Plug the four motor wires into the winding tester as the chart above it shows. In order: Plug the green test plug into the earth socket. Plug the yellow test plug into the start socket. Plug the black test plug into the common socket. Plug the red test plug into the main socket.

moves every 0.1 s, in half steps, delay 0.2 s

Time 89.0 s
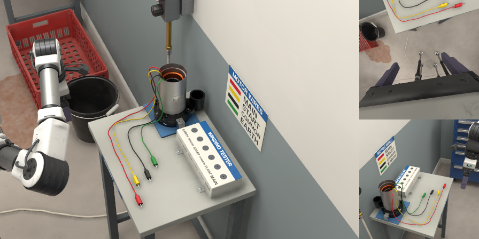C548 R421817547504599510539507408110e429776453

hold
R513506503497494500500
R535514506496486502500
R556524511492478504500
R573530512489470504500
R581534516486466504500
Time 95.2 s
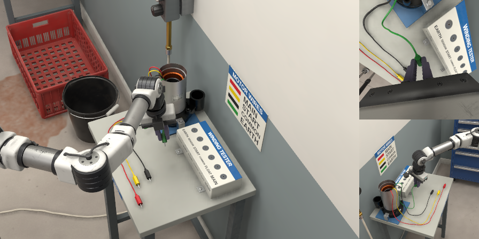C548 R497865558520598501598479504014e452800474

R526478519535518493500
R526480519535518493500e487540468
R526482519535518493500
R526486519534518494500
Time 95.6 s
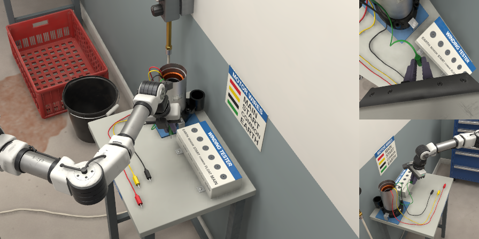C548 R502860562526594522596476486014e449805468

R526488519534518494500
R527490518535518493500
R527492515535518493500
R526496516534518494500
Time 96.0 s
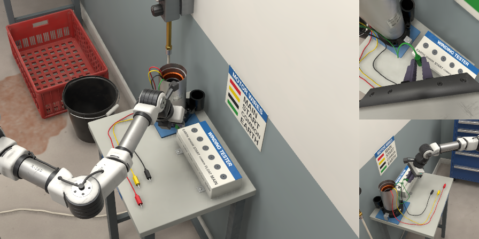C548 R508857567534585541592478468014e447813462

R524498515534518494500
R525500513535518493500
R525502511535518493500
R522506511534518494500
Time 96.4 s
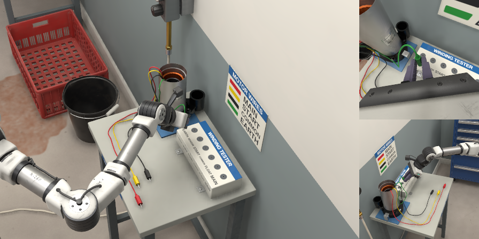C548 R513856570544571555586485452014e444823459

R522510511534518494500
R528518513532518493500
R532526514528516495500
R525528513517510496500
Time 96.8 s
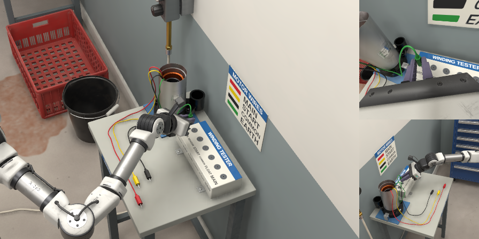C548 R518858573554554565579495438014e440837457

R516524509
R507514504500500500500
hold
R500500500
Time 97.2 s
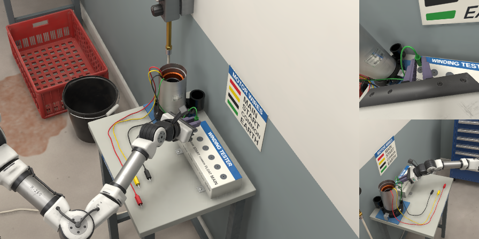C548 R522863575559546566575499434014e438849461

hold
hold
R500502500
R499506502
R497508503
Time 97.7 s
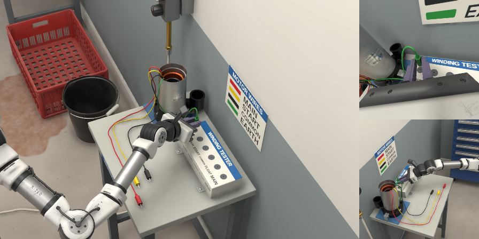C548 R522863575559546567575500434014e438849461

R497510503
R495510503
R496510502
R496508502
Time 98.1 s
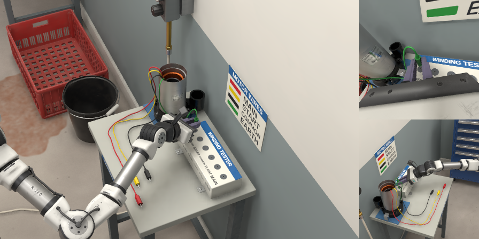C548 R522865576559546566575499434014e438850461

R499508502
R499510502
R500512500
R500512500
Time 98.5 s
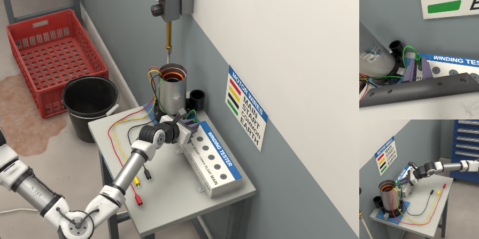C548 R521867576559546567575500434014e437851462

R501512498
R500514500499500502500
R502516501
R502518501
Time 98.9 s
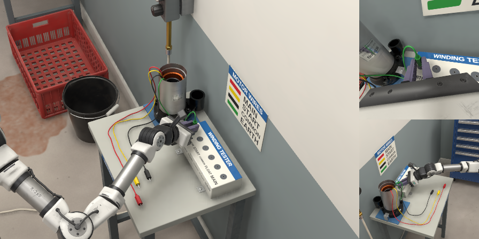C548 R521869576559546567575500434014e437853462

R502522501497500503500
R502524501
R502524501
R504528501496502505500
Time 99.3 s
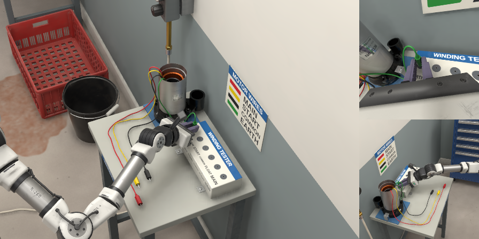C548 R521870576559546567575500434014e436854462

R504532501
R503536503493500505500
R503540503
R503542503494500508500
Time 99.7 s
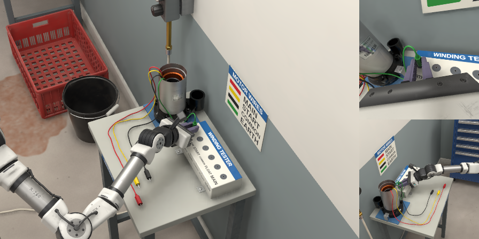C548 R521871576559545567575499434014e436855462

R503504500499500502500
hold
hold
hold
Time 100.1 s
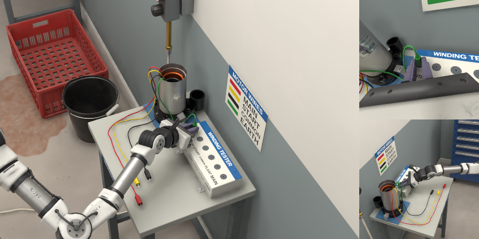C548 R521872576559545567576499434014e436855462

hold
hold
R503500500501500498500
R503498500503500497500
hold
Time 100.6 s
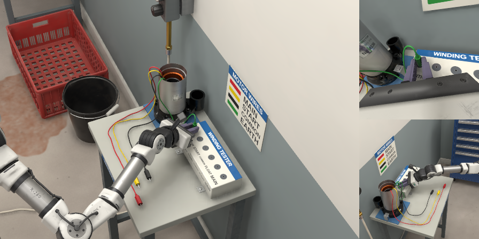C548 R521872576559546567576499435014e436855462

hold
R503496500
R503494500
hold
hold
hold
R500500500500500500500
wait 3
R500500500500500500514
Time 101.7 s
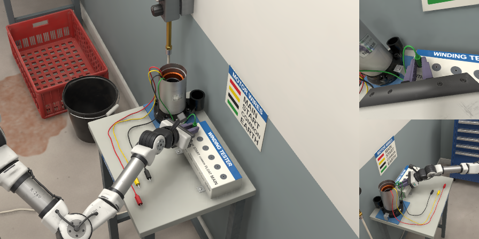C548 R521872576558545567576499435014e436855462

hold
hold
hold
hold
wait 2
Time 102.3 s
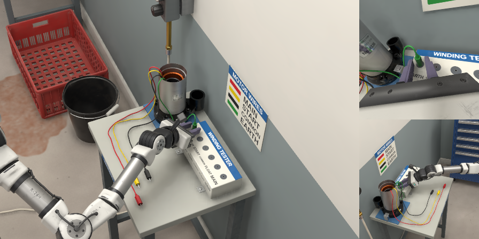C548 R521872576558545567576499435028e436855462

hold
R483484483501502498500
R469472466500500497500
R456470455489494501500
R452478457476486503500
R454486464468482504500
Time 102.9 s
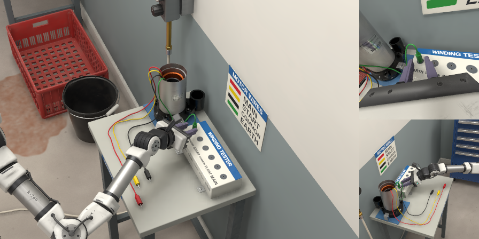C548 R517868571559545567576498435028e433855459

R460492469465482507500
R464494472465482507500
R464494472465480507500e513412485
R462496471465480507500
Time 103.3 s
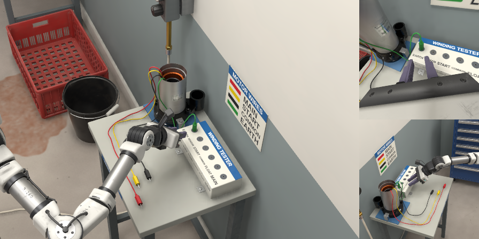C548 R508865564550562561583488445028e433840450

R462498471465482507500
R464500472466482506500
R464502472465482504500
R462502471464482506500
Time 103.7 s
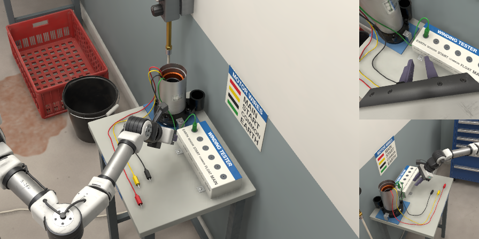C548 R500864557539578550590480461028e435823447

R462502471465482507500
R464504472465482507500
R464508472465482507500
R465508473466482506500
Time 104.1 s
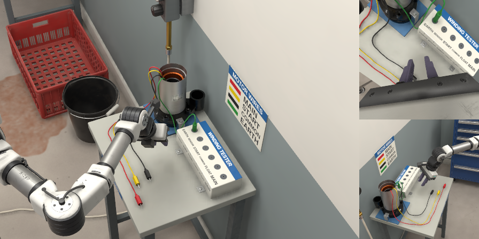C548 R493865551530589533595476479028e437811449

R465508473466482506500
R467510474465482507500
R471512476465482507500
R472512477465482507500
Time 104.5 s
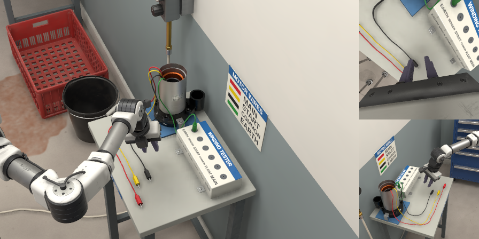C548 R485866545523596513597477498028e438802452

R471514478466482506500
R473514480466482506500
R477516481465482507500
R479518485464482506500
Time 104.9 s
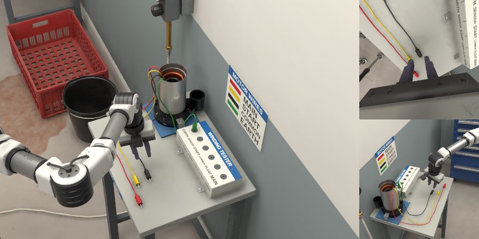C548 R479869540519598491597483516028e442795459

R480520486465482504500
R482524485466484506500
R485528487468484507500
R491528492479490503500
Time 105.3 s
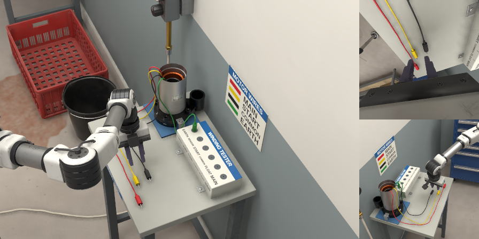C548 R475873536518593469594492532028e447790468

R495524496490494502500
R497514497497498500500
hold
R499502502
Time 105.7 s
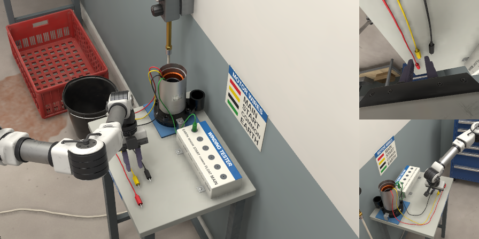C548 R473878534518589458592500539028e450791476

hold
hold
hold
R504514493
R506528487497500500500
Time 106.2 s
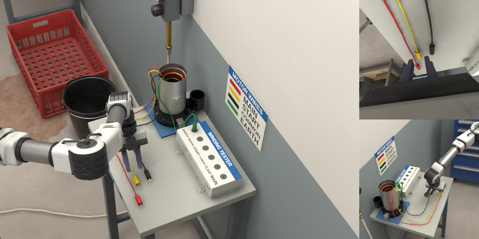C548 R473878535518589458592499539028e451792476

R507538482
R505540481
R506530484
R503518490
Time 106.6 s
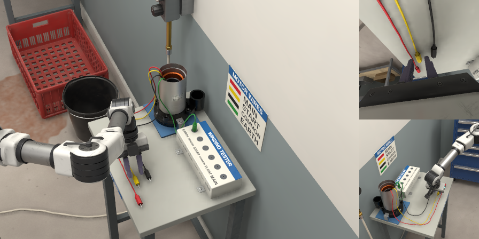C548 R474884532518588457592500539028e451794476

hold
R500502500
R500502500500502500472
hold
R500502500500500500500
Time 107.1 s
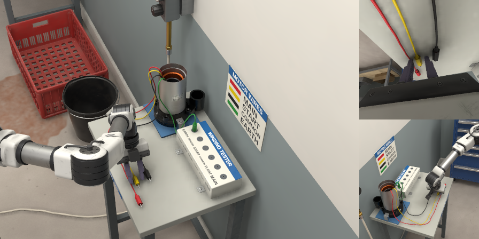C548 R475887530518588457592500539028e451796475

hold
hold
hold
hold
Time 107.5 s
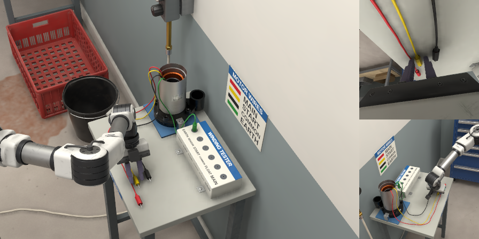C548 R475888530518588457592500538017e451796475

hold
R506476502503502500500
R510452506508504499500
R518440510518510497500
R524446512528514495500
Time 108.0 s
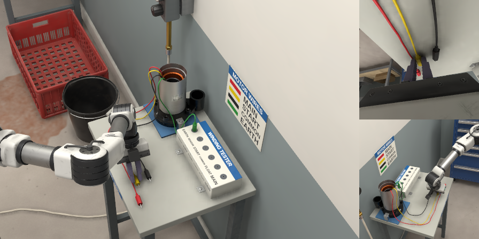C548 R475886530518589457593500538014e451795474

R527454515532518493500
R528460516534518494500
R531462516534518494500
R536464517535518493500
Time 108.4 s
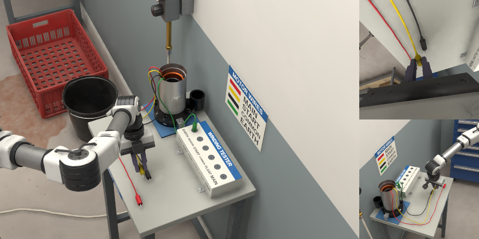C548 R480875533517594472596491528014e446791466

R537468518535518493500e479526459
R539470519534518494500
R540472521534518494500
R541474519535518493500
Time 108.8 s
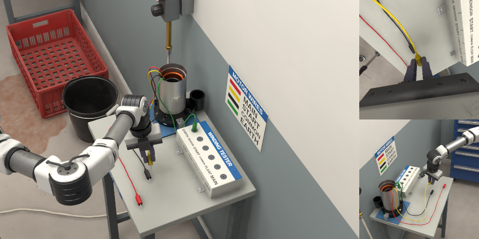C548 R487867536519598494598482512014e441794458

R543478520535518493500
R544478522534518494500
R544482522534518494500
R544484519535518493500
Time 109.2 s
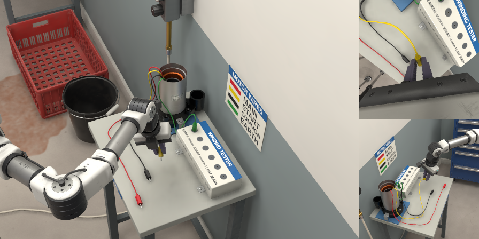C548 R495862541524596515597477494014e438800452

R544486519535518493500
R546486520536518494500
R543490520535518496500
R543494518534518494500
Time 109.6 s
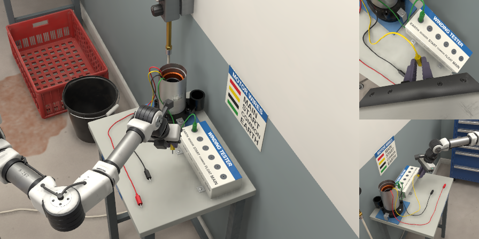C548 R504858545531589535594477476014e437808449

R544496516535518493500
R542500515535520493500
R540502515534520494500
R538504514534518494500
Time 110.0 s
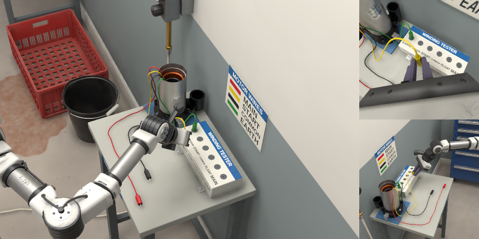C548 R515857550541574553588483456014e435822447

R537508512535518493500
R535512511535518493500
R538522514531518495500
R542530515525516495500
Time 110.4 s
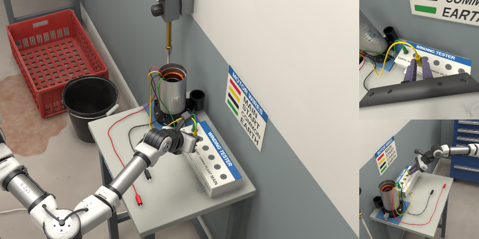C548 R522858553550560562582491443014e433831447

R532530514515508497500
R521522510
R507512504
R502504501
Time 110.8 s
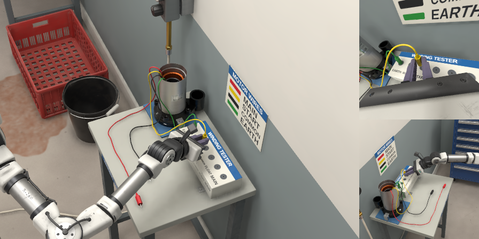C548 R529863556558547567576499435014e433843451

hold
hold
R500500500
hold
hold
